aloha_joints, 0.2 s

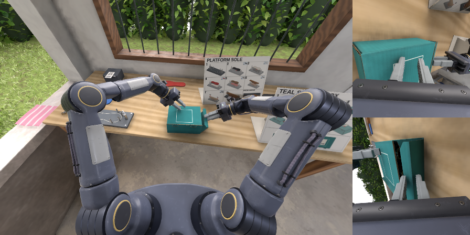R joints 19 40 0 87 39 69 -36, 511 -185 67, 4 84 -54, -3 -54 -84, 19. L joints -1 51 20 72 8 55 7, 568 -33 101, -2 -67 -74, -3 -74 67, 26. Torso joints 405. Base. Head 0 51. Camera 48 -1 634, 63 0 -77, 0 -100 0
[-0.019, 0.889, 0.348, 1.260, 0.134, 0.954, 0.123, 0.24, 0.340, 0.701, 0.000, 1.517, 0.674, 1.209, -0.635, 0.17, 0.405, 0.000, 0.000, 0.000, -0.004, 0.884]

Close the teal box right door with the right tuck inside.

[-0.017, 0.901, 0.347, 1.264, 0.133, 0.947, 0.120, 0.25, 0.359, 0.729, 0.032, 1.526, 0.720, 1.210, -0.666, 0.17, 0.405, 0.000, 0.000, 0.000, -0.007, 0.883]
